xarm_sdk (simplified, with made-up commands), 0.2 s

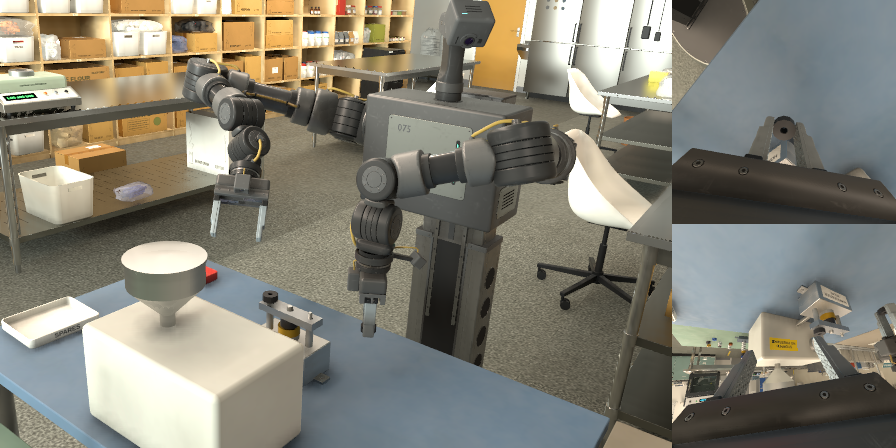R 560 -192 1043, 61 41 -68, -62 78 -8, 80. L 525 115 926, 0 0 -100, 82 57 0, 28. Base. Camera 1436 659 1516, -77 -53 -34, -58 81 5
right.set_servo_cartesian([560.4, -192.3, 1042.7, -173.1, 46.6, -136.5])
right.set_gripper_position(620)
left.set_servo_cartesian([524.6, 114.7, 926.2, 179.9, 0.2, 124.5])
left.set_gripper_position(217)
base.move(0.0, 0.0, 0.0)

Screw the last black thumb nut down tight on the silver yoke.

right.set_servo_cartesian([560.3, -192.2, 1042.7, -173.1, 46.6, -136.4])
left.set_servo_cartesian([524.9, 114.6, 955.0, 180.4, 0.2, 134.5])
left.set_gripper_position(153)
